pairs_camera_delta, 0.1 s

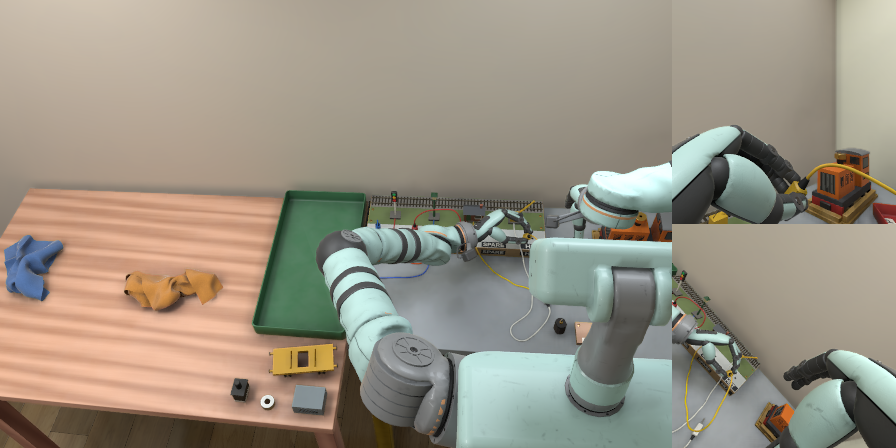R 413 2 1128, 11 64 76, 11 -77 63, 81, tips 13 -10 103, 18 89 104, 3 90 105. L 401 23 1385, 91 39 16, -38 92 -9, 8, tips 13 -29 104, 18 -49 105, 4 -50 105. Camera 1236, -11 -63 -77

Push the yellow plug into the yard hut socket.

R: position x=+0 y=+0 z=+0 | L: position x=+6 y=-8 z=+6 rotation rx=-5.8 ry=-1.8 rz=-6.8 grip=-8 thumb thumb_x=+1 thumb_y=-11 thumb_z=-3 index index_x=+0 index_y=+7 index_z=-3 middle middle_x=+0 middle_y=+3 middle_z=-1
